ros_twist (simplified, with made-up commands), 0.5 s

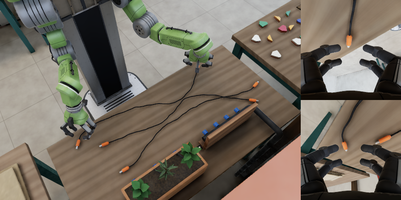R 358 -308 762, 26 -26 -93, 74 68 1, 45, tips 18 -33 134, 18 29 131, -18 29 131, -18 -29 131. L 339 368 748, -26 29 -92, -73 -69 -1, 45, tips 18 33 134, 18 -29 131, -18 -29 131, -18 29 131. Base. Camera 883 -239 1703, -45 25 -86, 56 82 -5

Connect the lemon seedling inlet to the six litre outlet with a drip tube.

right_twist: {linear: {x: 0.010, y: -0.054, z: -0.023}, angular: {x: -0.14, y: -0.11, z: 0.24}}
right_gripper: {position: 0.039}
right_thumb: {thumb_x: 0.000, thumb_y: 0.001, thumb_z: -0.002}
right_index: {index_x: 0.000, index_y: 0.000, index_z: 0.000}
right_middle: {middle_x: 0.000, middle_y: 0.000, middle_z: 0.000}
right_ring: {ring_x: 0.000, ring_y: 0.000, ring_z: 0.000}
left_twist: {linear: {x: 0.017, y: 0.000, z: 0.002}, angular: {x: 0.09, y: 0.12, z: -0.11}}
left_gripper: {position: 0.040}
left_thumb: {thumb_x: 0.000, thumb_y: 0.002, thumb_z: -0.001}
left_index: {index_x: 0.000, index_y: 0.000, index_z: 0.000}
left_middle: {middle_x: 0.000, middle_y: 0.000, middle_z: 0.000}
left_ring: {ring_x: 0.000, ring_y: 0.000, ring_z: 0.000}
cmd_vel: {linear: {x: 0.000, y: 0.000}, angular: {z: 0.000}}
